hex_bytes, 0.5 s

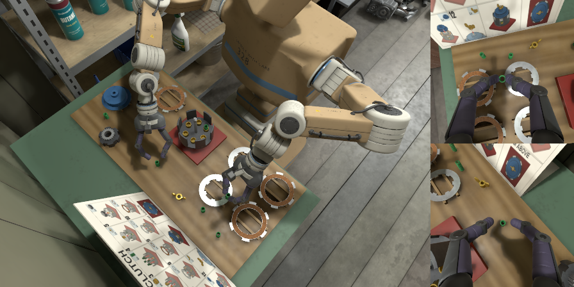R -174 887 390, 7 80 -60, -99 0 -11, 30, tips 0 -24 146, 0 23 146. L 57 848 250, -41 86 -31, -59 1 81, 9, tips 0 13 146, 0 -12 146. Base. Camera 970, 2 90 44, 100 -2 0

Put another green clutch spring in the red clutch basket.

7EC84284D80480F802C338008008008008008006F7D315F7800800800FFF800800800800800800800800800
